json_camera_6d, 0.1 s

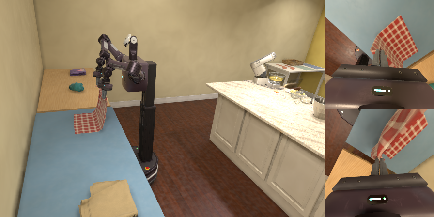R -602 -228 2097, -21 91 36, -37 27 -89, 3. L -479 -93 1836, -21 91 37, -91 -32 27, 2. Base. Camera 1846, 8 -90 -42
{"right": {"position": [-0.602, -0.228, 2.097], "rotation": [0.906, 0.322, -0.276, -0.367, 0.268, -0.891], "gripper": 0.003}, "left": {"position": [-0.479, -0.093, 1.836], "rotation": [-0.364, 0.275, -0.890, -0.907, -0.323, 0.271], "gripper": 0.002}, "base": [0.000, 0.000, 0.000]}

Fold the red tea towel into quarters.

{"right": {"position": [-0.602, -0.228, 2.098], "rotation": [0.906, 0.323, -0.273, -0.366, 0.274, -0.890], "gripper": 0.005}, "left": {"position": [-0.478, -0.093, 1.835], "rotation": [-0.365, 0.272, -0.891, -0.908, -0.318, 0.274], "gripper": 0.000}, "base": [0.000, 0.000, 0.000]}
